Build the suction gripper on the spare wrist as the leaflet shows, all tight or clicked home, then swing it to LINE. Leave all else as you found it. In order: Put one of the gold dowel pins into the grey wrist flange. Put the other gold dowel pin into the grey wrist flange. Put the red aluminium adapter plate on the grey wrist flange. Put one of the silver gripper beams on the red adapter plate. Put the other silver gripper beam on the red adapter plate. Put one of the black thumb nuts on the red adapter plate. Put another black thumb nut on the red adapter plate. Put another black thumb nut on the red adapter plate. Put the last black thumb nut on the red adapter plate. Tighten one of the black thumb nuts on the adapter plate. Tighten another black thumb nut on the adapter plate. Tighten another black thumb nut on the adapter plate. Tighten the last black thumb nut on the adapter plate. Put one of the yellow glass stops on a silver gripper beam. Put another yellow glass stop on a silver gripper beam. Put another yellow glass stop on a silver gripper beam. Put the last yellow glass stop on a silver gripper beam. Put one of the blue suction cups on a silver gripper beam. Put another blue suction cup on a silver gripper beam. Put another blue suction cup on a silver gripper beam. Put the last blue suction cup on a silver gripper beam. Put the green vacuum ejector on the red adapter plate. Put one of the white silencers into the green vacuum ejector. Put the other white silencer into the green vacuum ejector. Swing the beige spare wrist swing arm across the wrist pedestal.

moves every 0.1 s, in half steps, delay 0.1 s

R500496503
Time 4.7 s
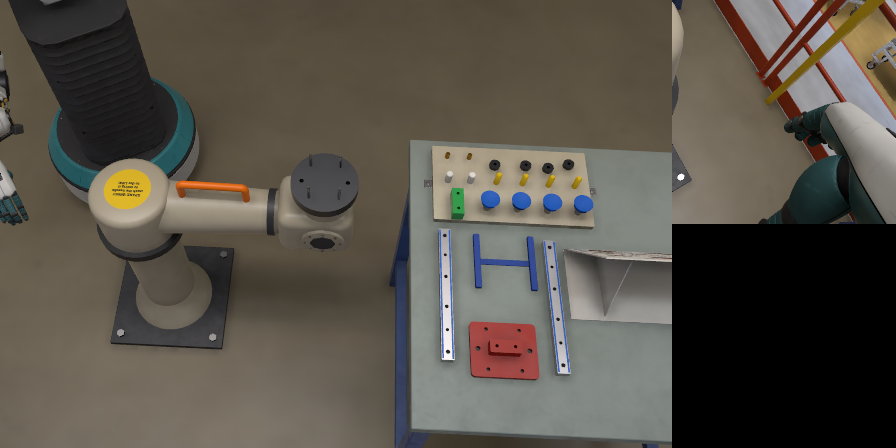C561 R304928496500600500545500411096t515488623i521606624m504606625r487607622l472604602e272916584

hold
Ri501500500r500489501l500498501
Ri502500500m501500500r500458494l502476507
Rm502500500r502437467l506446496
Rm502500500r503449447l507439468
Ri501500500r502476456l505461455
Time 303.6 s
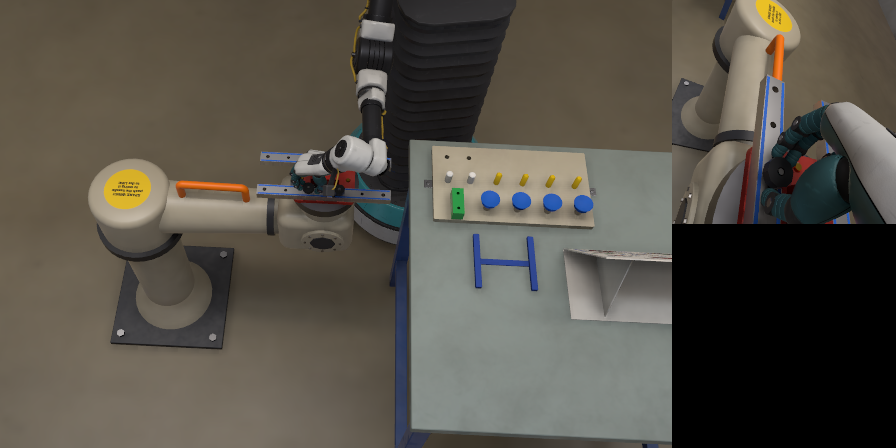C561 R501903495500600500402500520031t516524624i524570625m506570625r490543557l478542552e539863571

R500496503498390501500i500501500r500499501l501500501
R500496503498388501500t499499500m500501500r500499502l501498503
R500496503500388500500l500499503
R501496502499388498500r500498504l500498505
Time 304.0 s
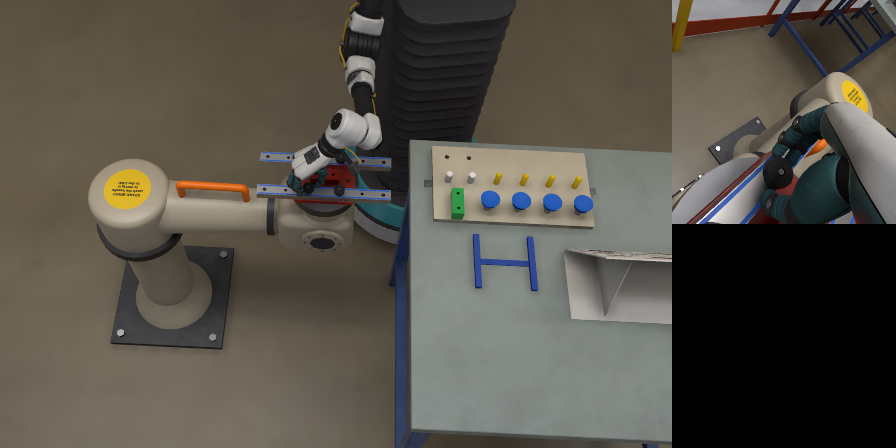C561 R501903495499600500415500447032t516523624i524571625m506570625r490542559l479541554e528870589

R501496502499388498500r500498504
R501496502499388498500r500498504
R501496502499394498500r500500502l500500502
R501494502499396498500r500500502
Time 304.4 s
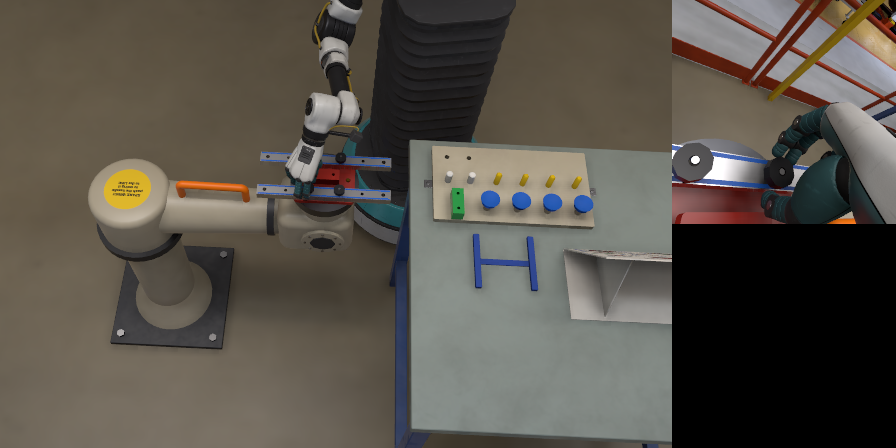C561 R501903495499600500475500403033t515523624i524571625m506571625r490540563l478539558e509865598

R501496502499402498500r500500502
R500496500500406497500l501500501
R499494498500408497500
R499494498500408497500
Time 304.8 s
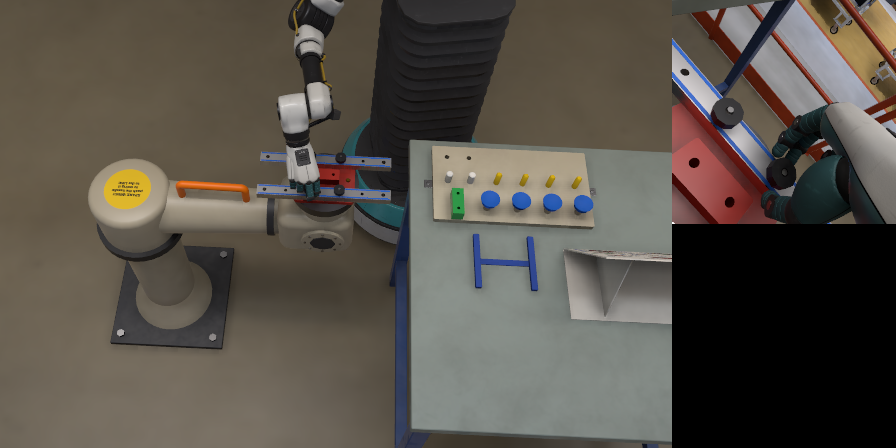C561 R501904495499600500541501409033t515523624i524571625m506571625r490540566l479539560e500856594

R500494500502408499500
R500494500502410499500
R502494499500412500500
R503496500499426498500t500504500i500495500m500495500
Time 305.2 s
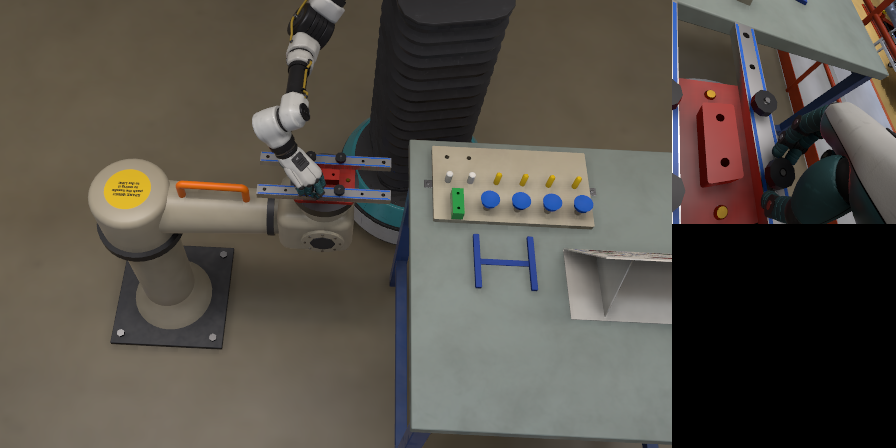C561 R500903495499600500587501450033t515523624i524571625m506571625r490540566l479539560e505850576

R505494503500450500500
R504494505t500504500
R501494504500500500500t500507499i500497499m500497499r500501500l500500499
R501496504500526500500t501514497i499494498m500495498r500500498l500500497
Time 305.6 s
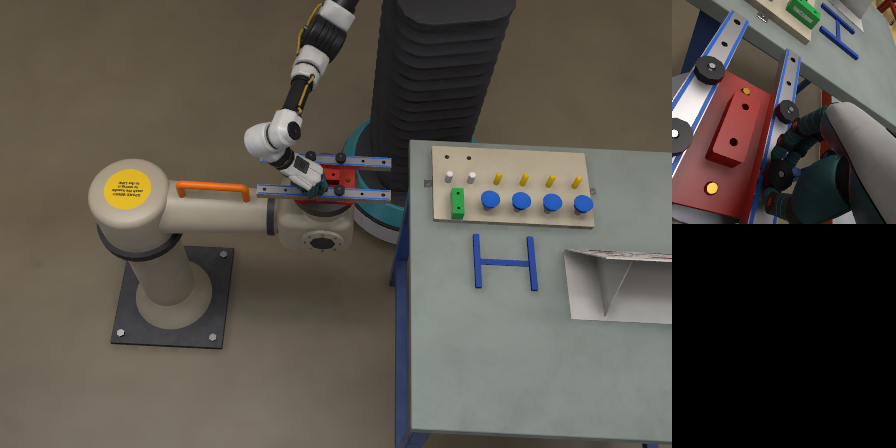C561 R500903494500600500597500477026t515526624i524566625m506567625r490540566l479539560e509846569

R501496504500554500500t501517495i499492498m500493497r500500497
R501496504500574500500t502513497i499494499m500494498
R501496504500584500500t502511497i499493498r500500497l501501497
R504496505500588500500t502509498i499494499m499495499r500500497
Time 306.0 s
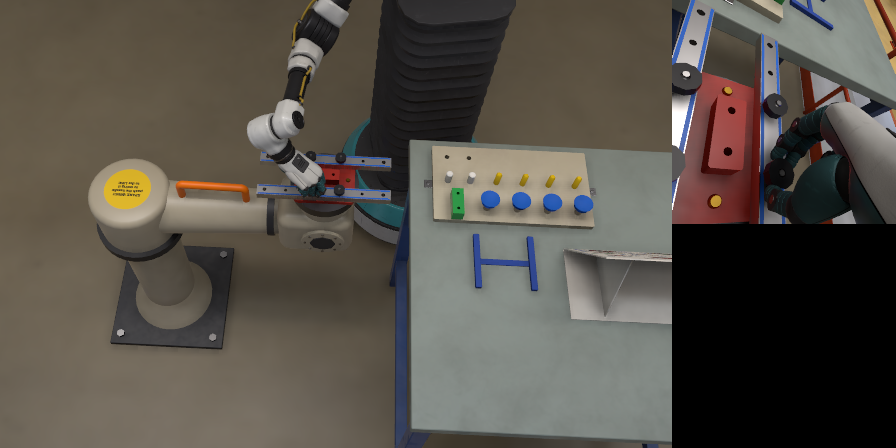C561 R500903495500600500582500443022t514529624i524566625m507566625r491540563l479539557e502853584

R505496503499592498500t502507499i499495499m499496499
R504496502497592500500t502505499i499496499m500496499r500500497l500500498
R503496503498592501500t503504499i499497499m500497499l500500498
R503496503500594500500t503503499i500498499m500498499r499501498
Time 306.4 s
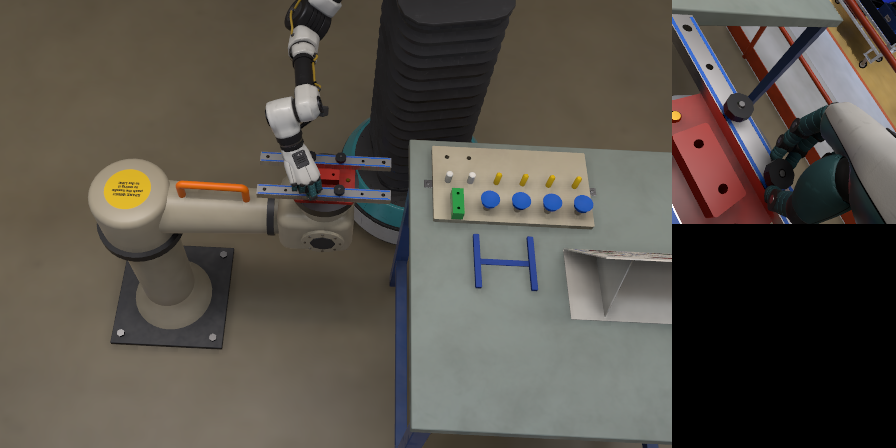C561 R500903495500600500533500406023t514528624i524566625m506567625r491540559l479540554e501859597

R504496502500598500500t502502500r499502500l500501500
R504498502498604501500t502501500r499502501l500500502
R504498502500610503500t502504499i499495499m500495498
R501498502501614502500t502505498r500501500l501500500
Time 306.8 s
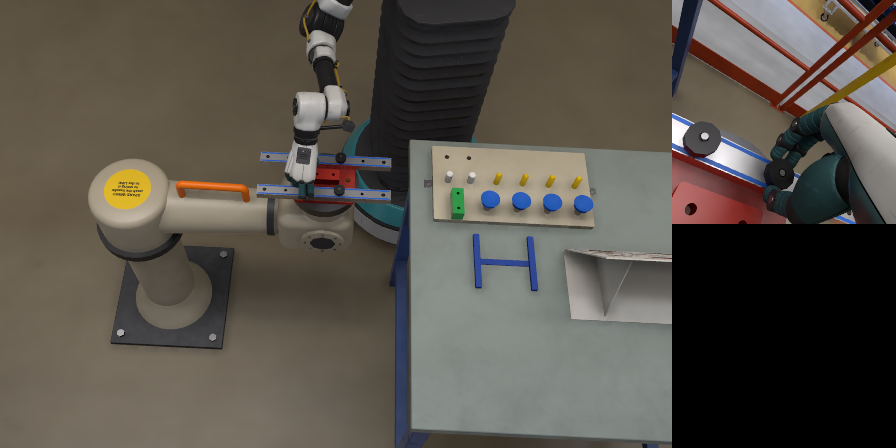C561 R501903495501600499467500406024t515528624i524567625m506567625r490541559l479541554e515868597

R501498502501616502500t501505499r500501499l500500499
R503496503501616502500t500506499i499494499m500495499r500501498l500501498
R503496503501614502500t500510498i499493499m500494499r500501498
R503496503501616502500m500494498r500501498l500501498
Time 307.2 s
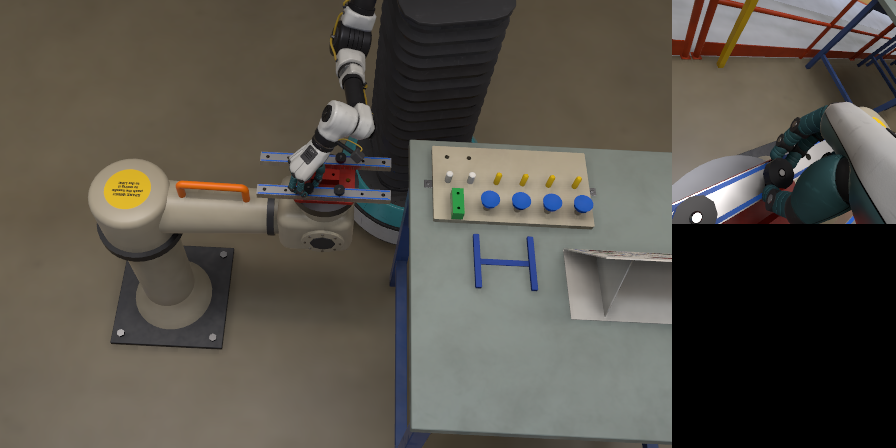C561 R501903495501600499410500456023t516528624i524566625m506566625r490542558l478541553e533869583

R503496503504614502500t500508498i499495499m500495499
R504496502503610500500t500506499i499496499m500497499r500500499
R504496502503602500500t500504499i499497499m500498499
R504496505501586502500t500502499i499498499m500499499r500499501l501499501
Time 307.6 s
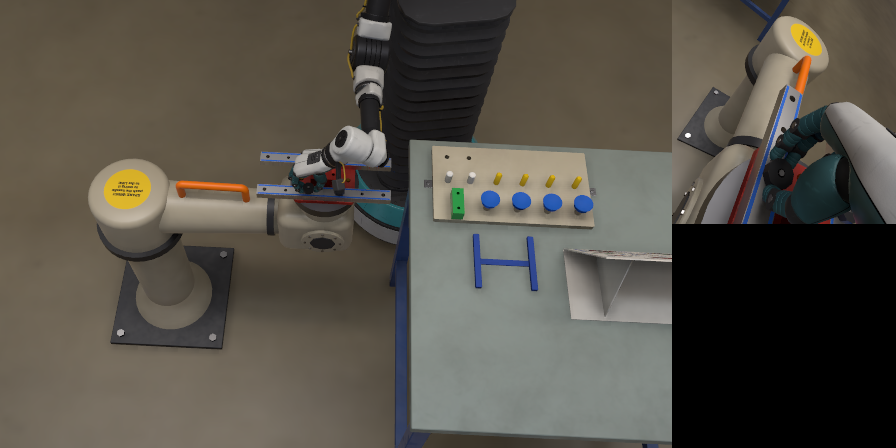C561 R500903494500600499405501531023t516528624i524566626m506566625r490543557l478542551e541857564

R504496505501550502500t500501500r500499503l501499503
R504496505500520500500r500499504l501499503
Rt500505499i499496499m500497499
Rt500507498i499495499m500496499r499500500
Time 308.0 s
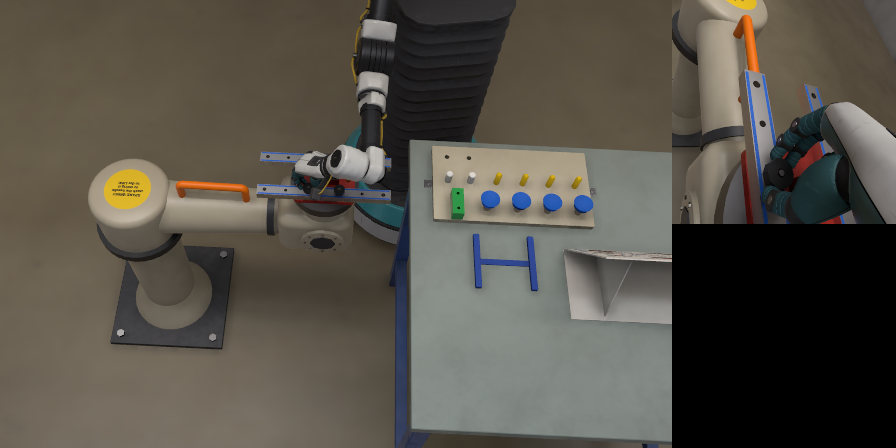C561 R500903494500600500419500559024t516527624i524566625m506566625r490542560l479541554e542850558

Ri499496499m500497499r500500498l500500499
R503496503500496500500t500502500i500498500m500499500r500500499
R503496503500490500500t500499500i500501500m500501500r500500501l501500500
R503496503500466500500t500497500i500503500m500503500r500500501l500500501
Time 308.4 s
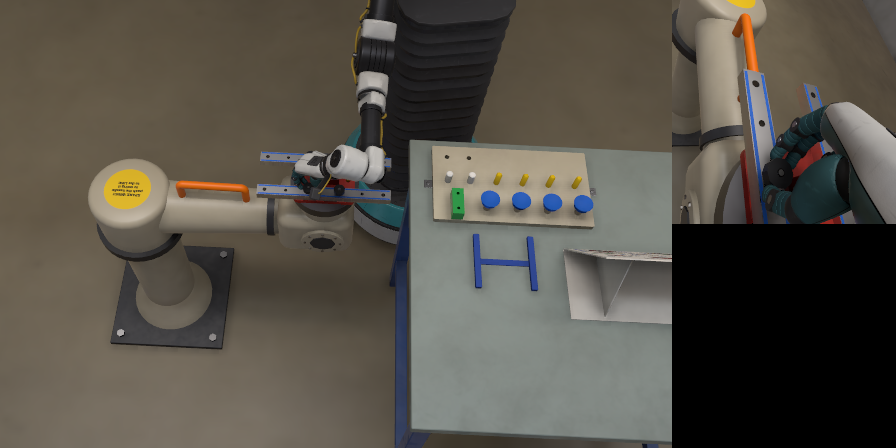C561 R501903495500600500419500558024t516527624i524566626m506566625r490542559l478541554e542851558

R503496503500432500500t499496500i500504500m500505500
R503496503497408500500
R500496503497396500500t500497500i500502500m500502500
R500496503498392501500t500499500r500500502l500500502
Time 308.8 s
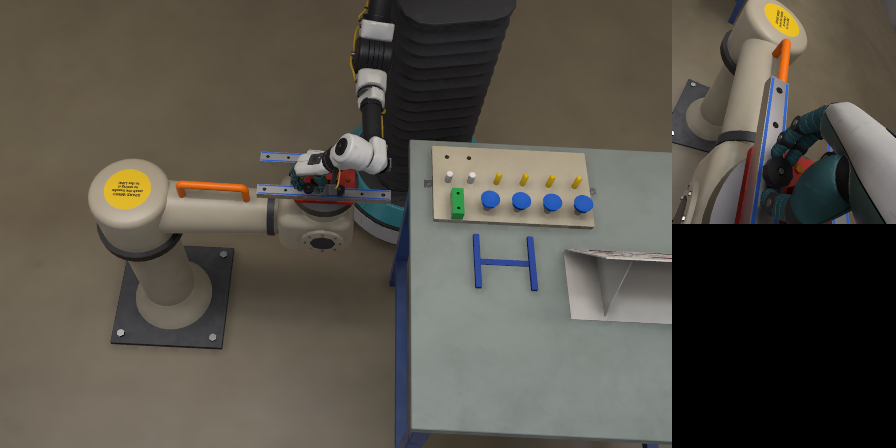C561 R501903495500600500401500515032t516523624i524570626m506571625r490542560l478540555e539864573

R500496503501388502500t499499500i499501500
R501496502500390500500
R501496502500388500500r500500502l500500502
R501496502497388500500r500500502
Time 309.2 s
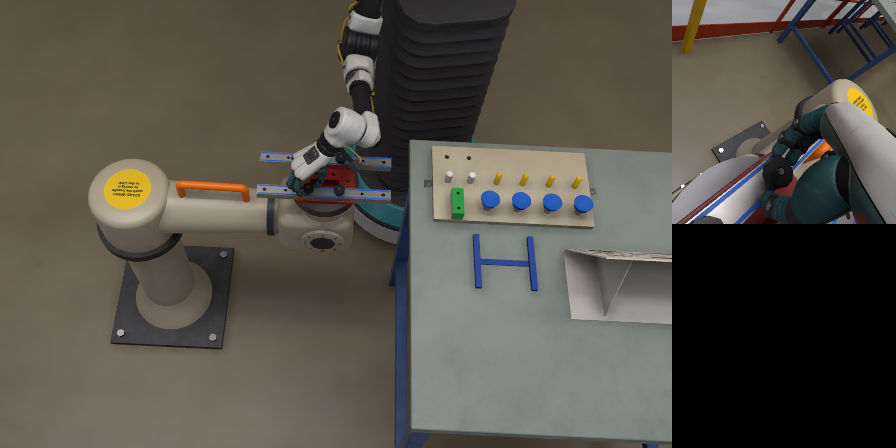C561 R501904495500600501418500443034t515522624i524571626m506571625r490542562l478540556e527870590

R501496502497388500500r500500502
R500494503499390498500r500500502l501500501
R500494503499394498500
R501494502500398497500r500499501l501499501
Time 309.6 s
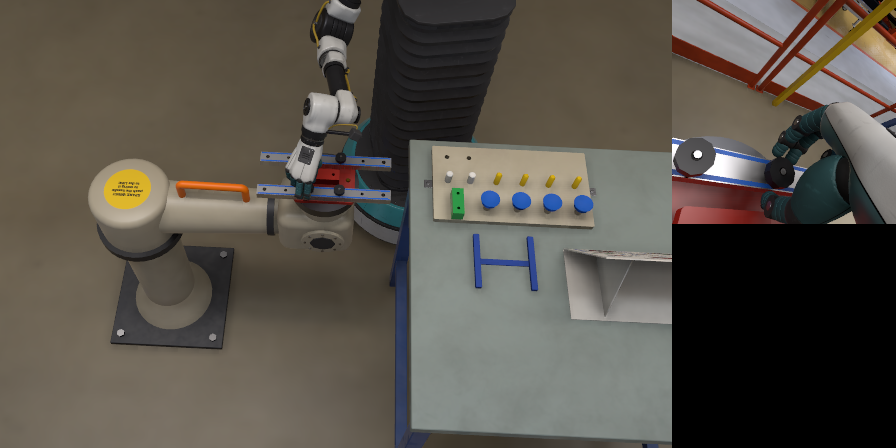C561 R500903495499600500481500402034t515522624i523571626m506571625r490542565l478540558e508865599

R500496500500404497500r500499501
R499496498500406497500
R499496498499406498500
R500494500499408498500
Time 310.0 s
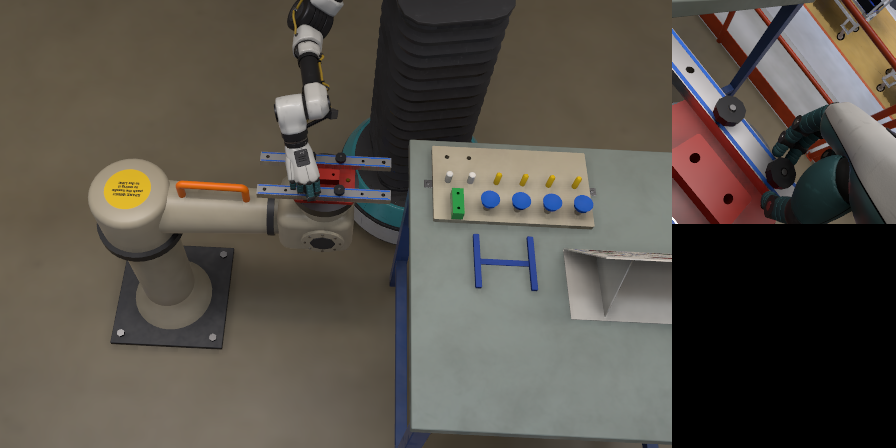C561 R500904495499600500546501411034t515522624i523571626m506571625r490541566l479539559e500856593

R500494500502410499500
R502494499502412499500
R504494499500414500500t500504500i500496500m500497500
R504494502500432500500t500505500i500495500m500496500
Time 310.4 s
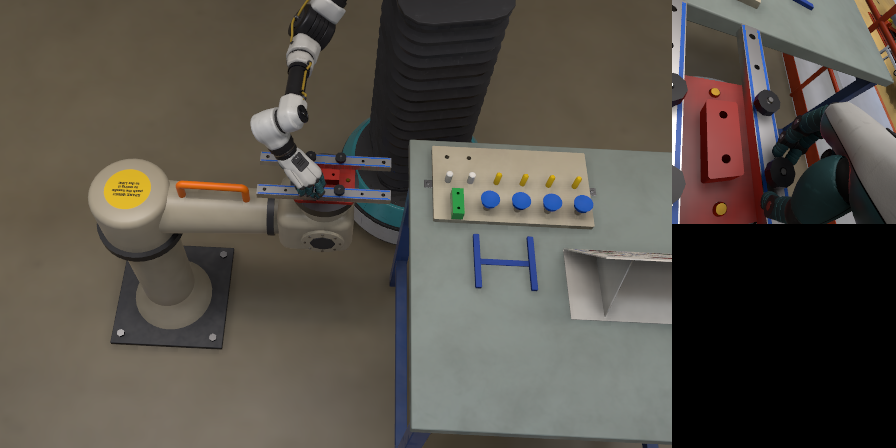C561 R500904495500600500589500454034t515522624i523571626m506571625r490541566l479539559e506849575

R504494502500458500500t500505500i500495500m500496500
R503494503500486500500t500506499i500497499
R501494504500506500500t501514496i499494498m500495498r500500497l500500498
R501496504500534500500t501515496i499494498m500495498
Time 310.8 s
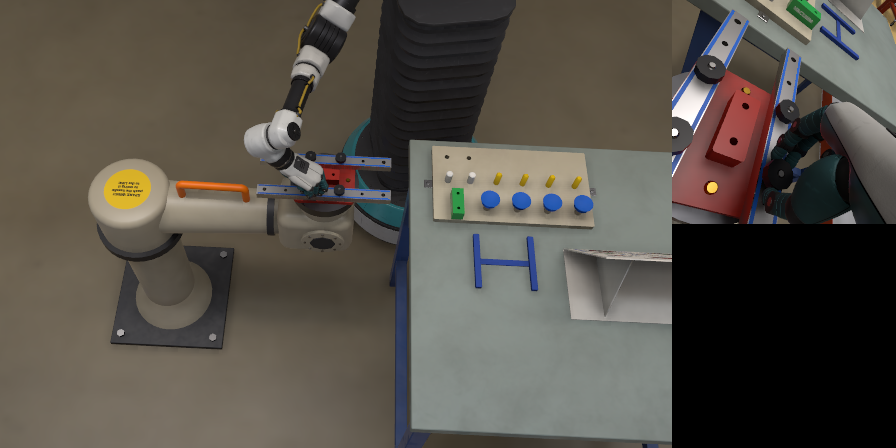C561 R500903494500600499597500477025t515526624i524566625m506566625r490541566l479539559e509846569

R501496504500562500500i499493498m500494498r500500497l501500497
R502496506500580500500r500500497
R504496505500586500500l501501498
R503496503500588500500r500500497l500500498
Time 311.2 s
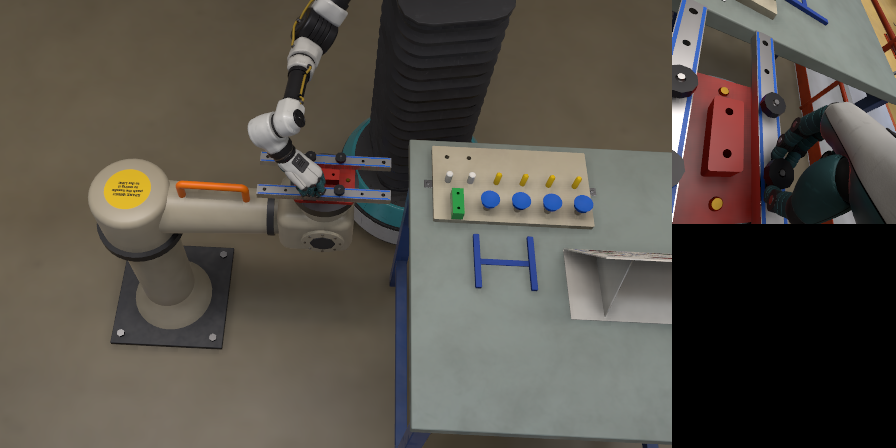C561 R500904495500600500579500439023t514528624i523566625m506566625r490540562l479539556e501853586

R503496503499590498500t503511497i499494499r500500497l500500498
R503496503497592500500m499495498l500500498
R504496502498592501500t503510498i499495499r500501497l500501498
R504496502500596500500t503509498l500501498
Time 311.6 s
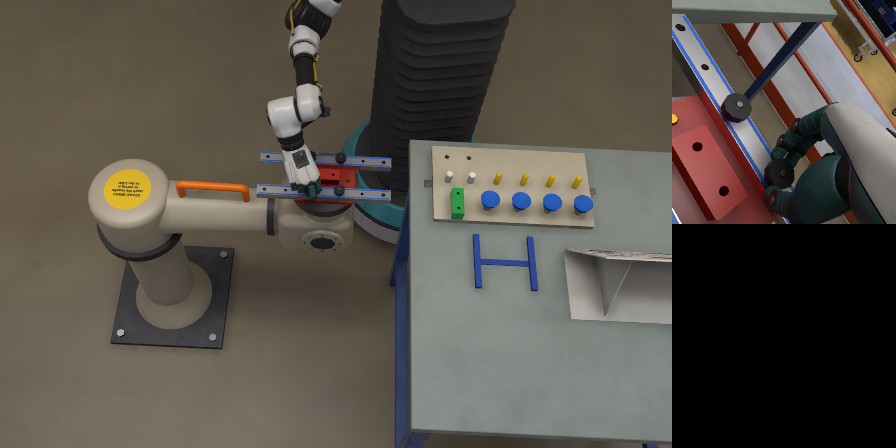C561 R500904495500600500530500404023t514528624i523566625m506567625r490540559l479540553e502860598

R504496502500602500500t503508499i500495499m500495499
R503496503500608503500t503507499r499501499l500501499
R503496503500612503500t502506499m500495499l500501499
R501498502501614502500t501504499i499496499m500496499r499501499
